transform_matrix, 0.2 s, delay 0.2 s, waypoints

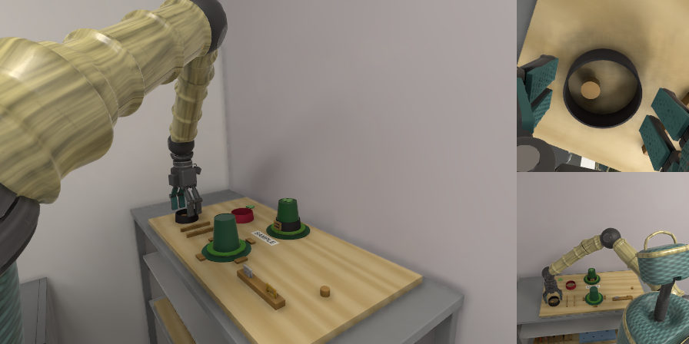R 785 177 56, -1 1 -100, -29 -96 0, 91. Base. Camera 15 -531 411, 86 46 -22, 47 -88 -3
matrix: 0.957 -0.291 -0.012 0.785 -0.291 -0.957 0.006 0.177 -0.013 -0.002 -1.000 0.056; gripper: 0.091
base: 0.000 0.000 0.000

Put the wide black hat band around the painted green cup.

matrix: 0.956 -0.293 -0.011 0.786 -0.293 -0.956 0.005 0.177 -0.012 -0.002 -1.000 0.048
